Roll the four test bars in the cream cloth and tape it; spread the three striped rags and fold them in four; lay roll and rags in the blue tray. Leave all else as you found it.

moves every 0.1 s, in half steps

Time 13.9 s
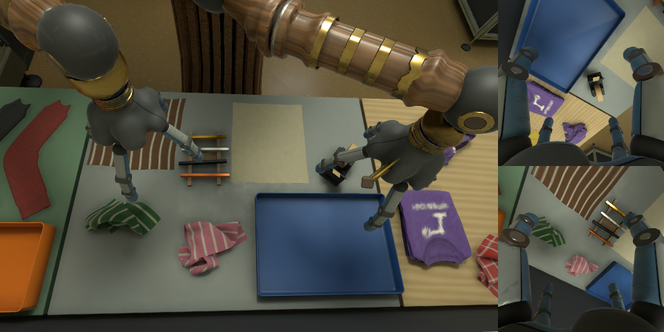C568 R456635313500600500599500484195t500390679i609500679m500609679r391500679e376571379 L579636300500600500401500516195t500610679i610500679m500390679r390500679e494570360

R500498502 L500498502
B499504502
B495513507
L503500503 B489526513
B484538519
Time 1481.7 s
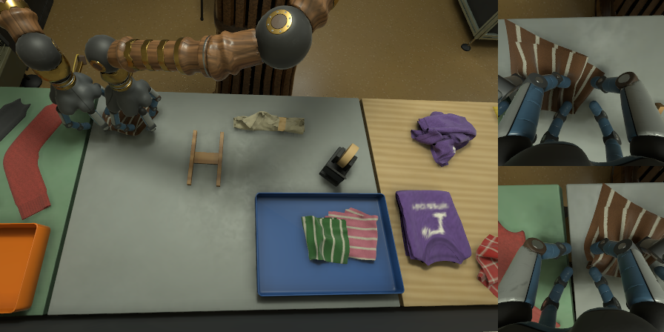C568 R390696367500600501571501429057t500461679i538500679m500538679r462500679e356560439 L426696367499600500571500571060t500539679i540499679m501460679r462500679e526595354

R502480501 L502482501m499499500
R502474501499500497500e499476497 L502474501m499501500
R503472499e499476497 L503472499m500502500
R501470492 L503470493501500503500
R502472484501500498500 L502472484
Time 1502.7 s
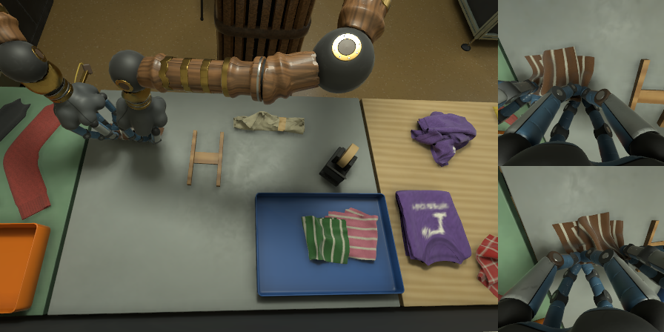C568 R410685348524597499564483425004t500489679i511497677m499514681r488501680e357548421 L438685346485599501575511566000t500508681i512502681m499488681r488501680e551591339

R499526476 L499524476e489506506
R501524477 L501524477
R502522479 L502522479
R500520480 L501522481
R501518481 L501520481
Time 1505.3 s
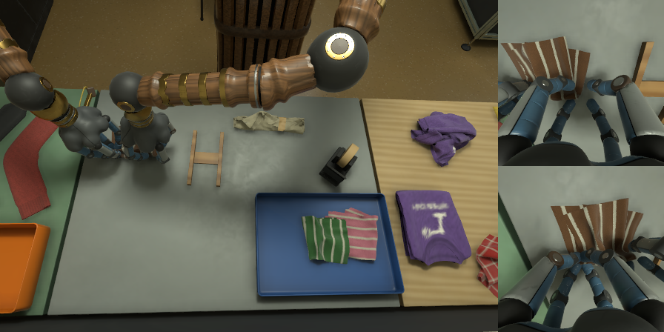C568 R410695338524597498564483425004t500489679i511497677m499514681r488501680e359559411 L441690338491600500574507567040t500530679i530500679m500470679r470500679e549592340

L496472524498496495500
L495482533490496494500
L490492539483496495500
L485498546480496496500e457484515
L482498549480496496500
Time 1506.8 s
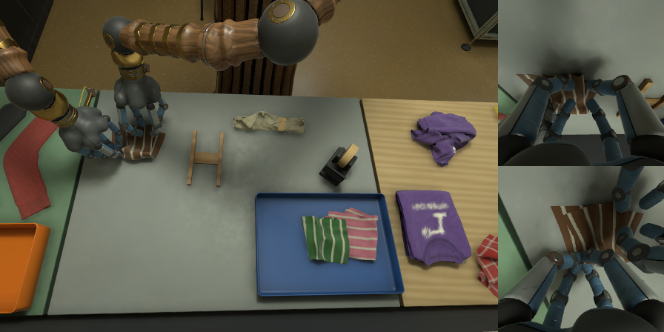C568 R410695338523597498564483425004t500489679i511497677m499514681r488501680e359559411 L434691357500594466571524567040t500530679i530500679m500470679r470500679e526588351

L501498503
hold
hold
R500498500509502495500
R498496499520502489500
R499496497523500486500 L502502501
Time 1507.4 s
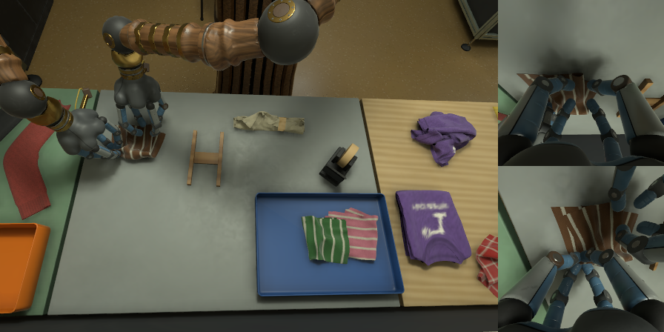C568 R409694338529596507562487423004t500489679i512497677m500514681r488501680e359560409 L434691357500594466571524567040t500530679i530500679m500470679r470500679e526588351

R502496496523500486500 L502506501
R501498498525502487500 L503508503
R501496498522502488500 L503508503
R502498501514500493500 L503508503
R502498501 L501508503
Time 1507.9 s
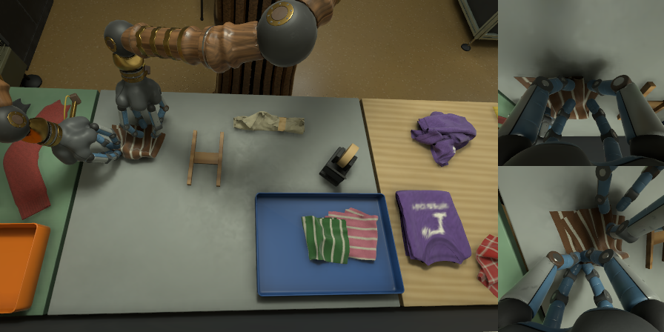C568 R409694338538590523560494421004t500489679i512497677m500513681r488501680e362567403 L434694357500594466571524567040t500530679i530500679m500470679r470500679e526589351

R502496501500500500500 L501508503
L503508503
R501498503
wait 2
Li502501501
Li503501501
Li501501501m500502500r501500500
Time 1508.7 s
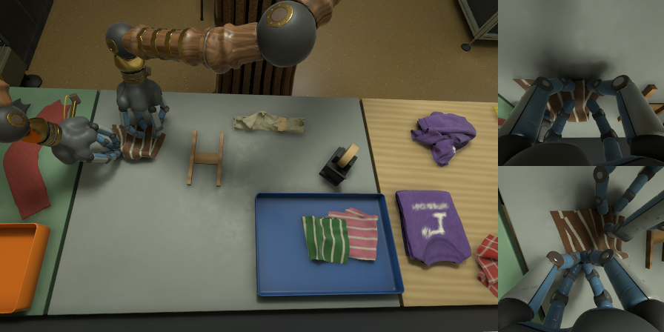C568 R409694338538589523560494421004t500489679i512497677m500513681r488501680e362568403 L434695357500594466571524567040t500530678i528499678m500470679r470500679e526590352

L502500501499502502500t500496501i496501501m500506500r505500500
L503502503500502506500
L503502503500502506500t500495500i495501500m500506500r505500500
L501502503t500495500i495501500m500506500r505500500
L498502506t500495500i495500500m500506500r505500500
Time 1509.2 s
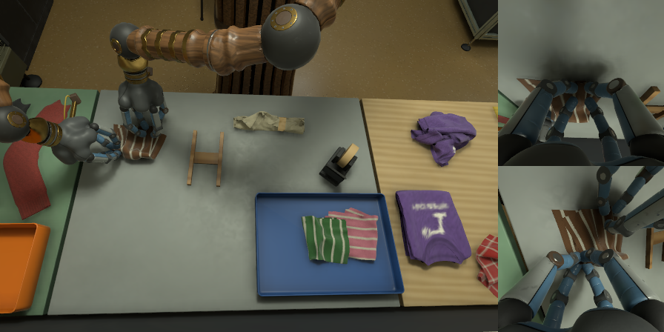C568 R410694338538590523560494421004t500489679i512497677m500513681r488501680e362568403 L434696358497594466571526566024t500522679i521500679m500478680r476500679e528591351

L497502507t500496500i495500500m500506499r505500500
L498500506t500496500i495500500m500506499r506500499
L498500506t500496501i496501501m500506500r506500500
L500500506t500496500i496501500m500505500r505500500
L500500506t500495500i495501500m500505500r505500500
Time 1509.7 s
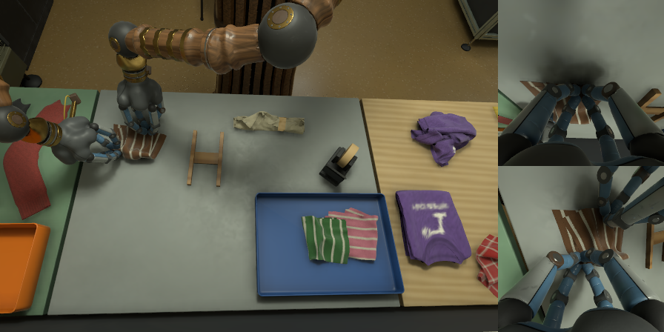C568 R409694338538590523560494421004t500489679i512497677m500513681r488501680e362568403 L433696359497594466571526566009t500515679i514500679m500487679r484500679e527591352

L498502506t500495500i495501500m500506500r506500500
L498502506t500495500i495500500m500506500r506500500
L498502506t500495499i494501499m500508500r506500499
L497502507t500499499i492501500m500510499r508500499
Li491502500m501511498r509500500
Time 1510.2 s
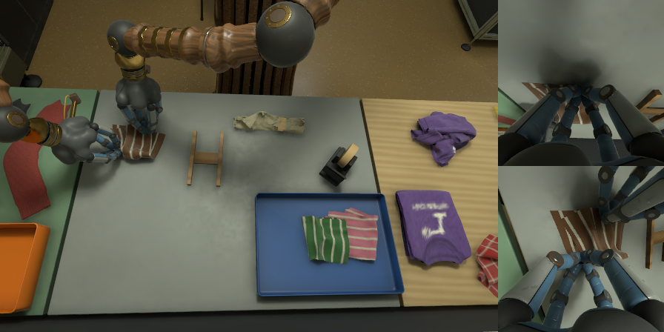C568 R409694338538590523560494421004t500489679i512497677m500513681r488501680e362568403 L432696360497594466571526566004t500512680i511498681m499488683r488500681e526592353

L500504504i491502499r510500499
Lt500492496i488501493m502517491r516499492
Lt500482490i476501482m503531481r527499480
Lt500474483i464501471m503543469r537498469
Lt500474482i463501470m503545467r538498468
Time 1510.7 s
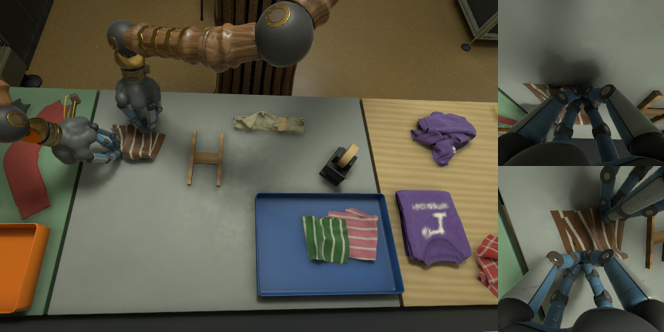C568 R409694338538590523560494421004t500489679i512497677m500513681r488501680e362568403 L431696360497594466571526566002t500511679i506499680m497490683r491502681e525592353

Lt500475483i463501471m503544468r537498470
Li464501472
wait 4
L502494501496500498500t500479486i468501475m504539473r533498475
L503486499493498497500t500494494i492501492m504517488r511498491
L501482498493498497500t500509498i515501498m504490494r486498499e479484509
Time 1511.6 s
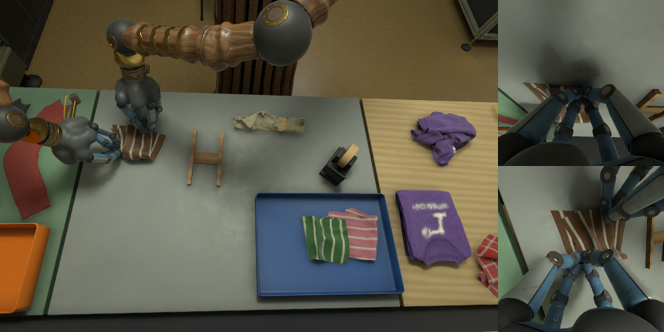C568 R409694338538590523560494421004t500489679i512497677m500513681r488501680e362568403 L431695360498593463571527566002t500512678i506499680m497490683r490502680e524591354

L499482497493498495500t500523503i526501500m503479497r477498499
L500486496494500498500t500519502i524501501m503479500
L503494499496500498500m501484500
L502496496496500500500m500493499r494500500
L501496498496500500500
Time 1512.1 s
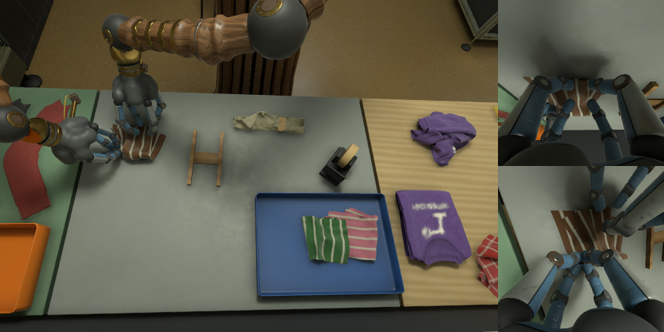C568 R409694338538590523560494421004t500489679i512497677m500513681r488501680e362567403 L431693358500591459571529565044t500532679i532500679m500469679r468500679e522588354

L501496498496500500500i501500500
L499496497496500500500
L500496496496500500500
L502496496496500500500
L501496498496500500500
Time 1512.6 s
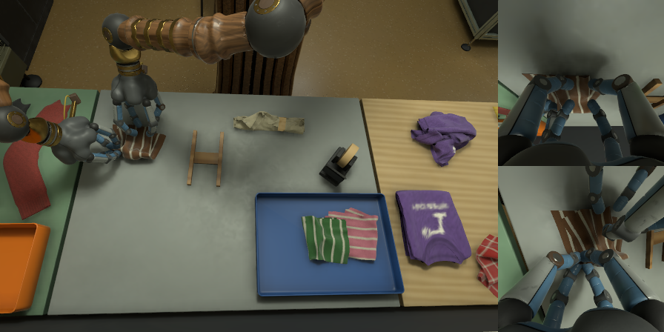C568 R409694338538590523560494421004t500489679i512497677m500513681r488501680e362567403 L431692357500590456571531563046t500533679i532500679m500467679r467500679e521588355

L501496498
L499500497
L498506499497500501500
L498508504
L500508504499502502500
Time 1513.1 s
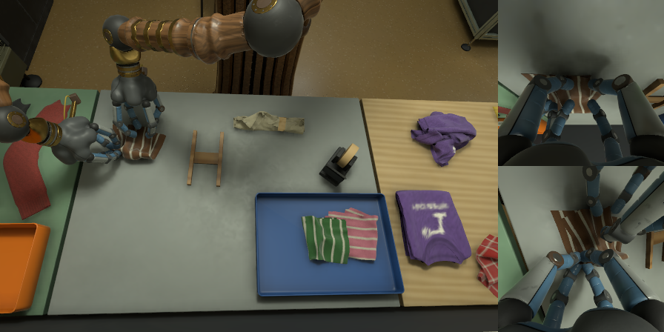C568 R409694338538590523560494421004t500489679i512497677m500513681r488501680e362567403 L430693356500589454571533563046t500533679i532500679m500467679r467500679e520589356

L499508502
L499508502501500503500
hold
hold
L502502501t500499500i500500501m500501500r502500500
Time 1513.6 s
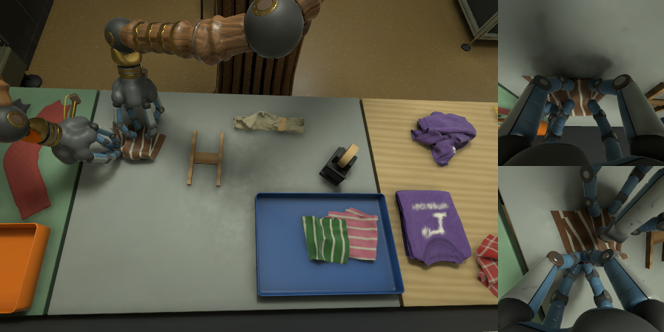C568 R409694338538590523560494421004t500489679i512497677m500513681r488501680e362567403 L429694356498589454571533563045t500532679i531500678m500467679r467500679e520590356

L501502503499502502500t500496500i496500501m500504500r505500500
hold
L500502504t500496500i496500500m500504500r505500500
L500502506499500502500t500496500i495501500m500505500r505500500
L498502506t500496501r505500500
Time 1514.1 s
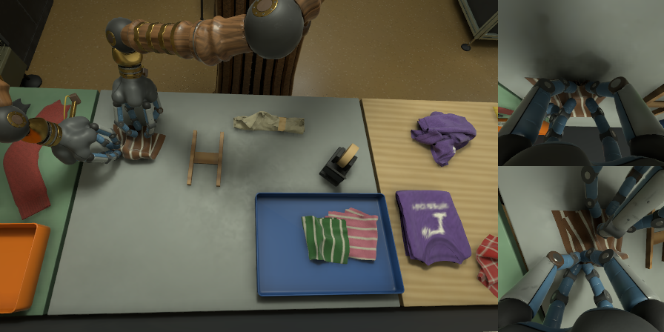C568 R409694338538590523560494421004t500489679i512497677m500513681r488501680e362568403 L429695357497589454571534562032t500524678i524499678m500473679r474500679e521590356

L498502506499502502500t500497501i496501501m500505500r505500500
L498502506t500497501i496501501m500505500r506500500
L500502506499500502500t500496501i496500501m500505500r506500500
L498502506t500496500i496501500m500505500r506500499
L498502506501500503500t500495500i495501500m500505500r506500499
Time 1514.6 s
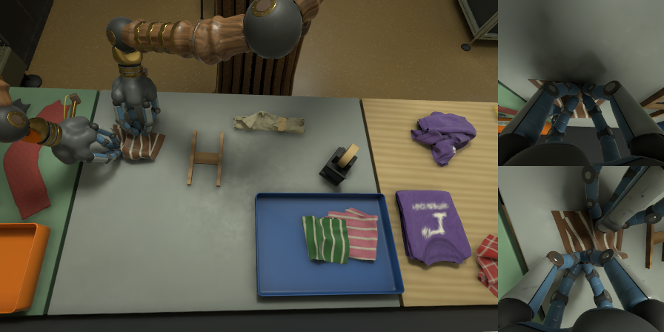C568 R409694338538590523560494421004t500489679i512497677m500513681r488501680e362567403 L428695358496589454571535561019t500518679i518498679m500479679r481500679e520591357

L498504506501502503500t500495500i494502500m500505500r506500500
L498504506t500495500i494503499m500505500
L497502507t500495500i494502500m500506500r505500500
L499502508499500502500t500495500i494503500m500506500r506500500
L500504506t500495500i493503499m500506499r506500499
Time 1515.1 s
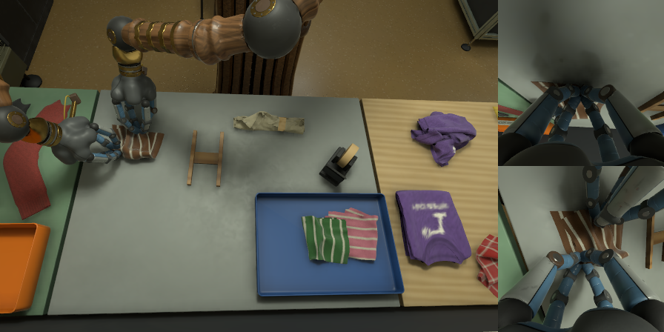C568 R409694338538590523560494421004t500489679i512497677m500513681r488501680e362568403 L426696359494589454570536561006t500511680i512496681m499486680r488499681e520591357

L500504504t500494499i493504500m501508499r508500500e494498504
Lt500498499i497504498m501509499r509501500
Lm501511499r510501498
Lt500496498i495504497m501512498r510501497
Lt500486493i479504490m500520487r520500488
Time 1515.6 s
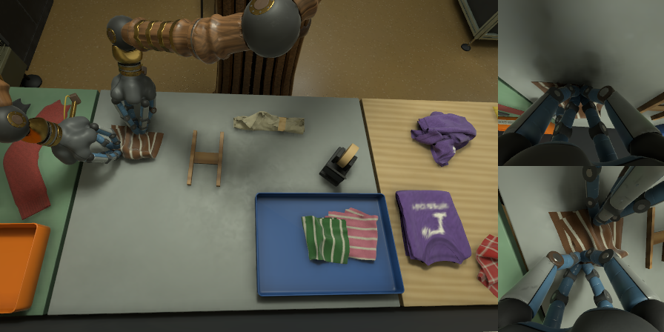C568 R409694338538590523560494421004t500489679i512497677m500513681r488501680e362568403 L426696360494589454570537561003t500511681i513496681m499488684r491500683e519590357

Lt500478487i467504480m501532475r532500477
Lt500472481i458504470m500540466r541500468
Lm500540468r541500469
hold
L504496500499502502500
L505488498499504502500
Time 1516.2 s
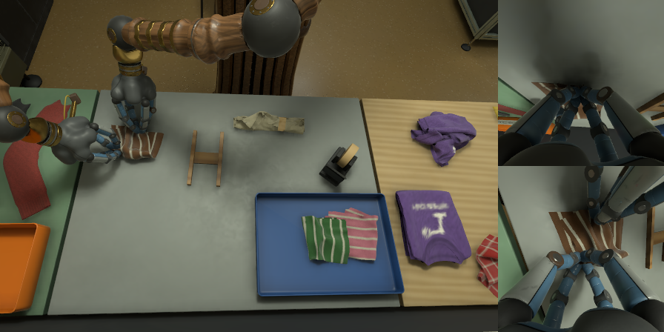C568 R409694338538590523560494421004t500489679i512497677m500513681r488501680e362568403 L426696360494589454571537561001t500509680i510495681m499489682r491500682e520590357

L508480497501506503500
L510472498501508503500
L511472494500512504500
L514474488500518504500
L516476483500520506500e539476464
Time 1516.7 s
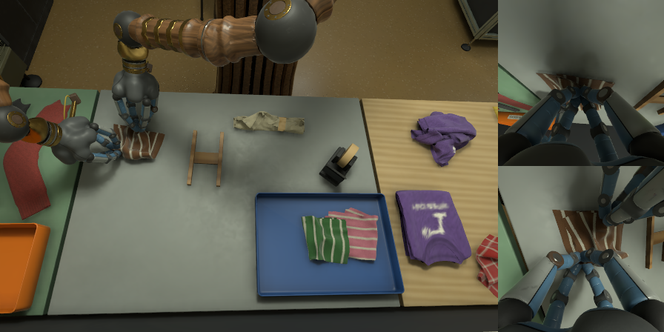C568 R409694338538590523560494421004t500489679i512497677m500513681r488501680e362568403 L428689358486588456575539553001t500509680i510495681m499489682r491500682e526587350

L517476479501520507500e541474463
L518478477502520505500
L521480476500518504500
L517484481500512504500
L513488484501508503500
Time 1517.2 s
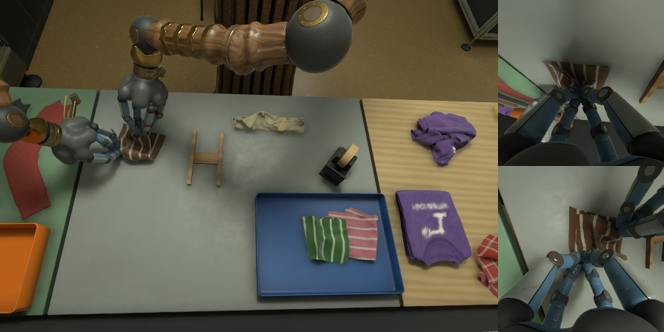C568 R409694338538589523560494421004t500489679i512497677m500513681r488501680e362568403 L432684352474588459581543540001t500509680i510495681m498489682r491500682e538581341

L508492490
hold
hold
L500492489504502502500
L499486476506504502500e513486490
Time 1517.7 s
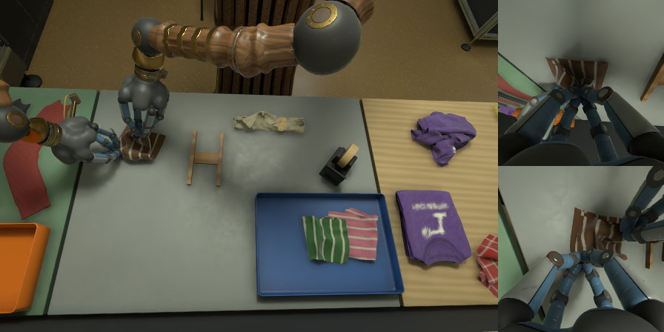C568 R409694338538589523560494421004t500489679i512497677m500513681r488501680e362568403 L433683349473588462582542539001t500509680i510495681m498489682r491500682e541580339

L499484467508504501500
L498486469508504501500
L497484471508504501500
L498486473508504501500
L501494492
